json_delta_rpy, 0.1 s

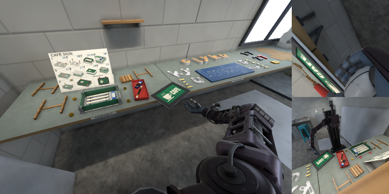R 443 -558 839, 88 27 39, 41 0 -91, 28, tips 12 19 104, 18 60 105, 3 59 105, -10 60 102, -23 62 92. Base. Head -28 42. Camera 124 -43 1349, 66 -34 -67, -47 -89 0

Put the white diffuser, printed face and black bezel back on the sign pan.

{"arm": {"position": {"x": 3.0, "y": 1.0, "z": -2.1}}}
